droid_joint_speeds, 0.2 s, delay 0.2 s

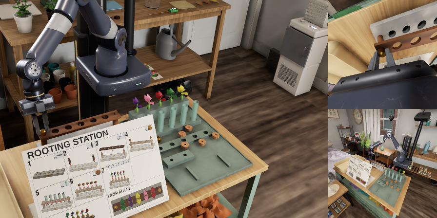R joints 58 47 75 23 50 -73, 409 -439 112, 35 0 -94, -2 100 0, 21. Torso joints 477. Base. Camera 1536 -715 1019, -67 47 -58, 53 85 8

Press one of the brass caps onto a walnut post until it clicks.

[0.00, 0.02, -0.02, 0.00, 0.01, 0.00, 0.68, 0.000, 0.000, 0.000, 0.00]
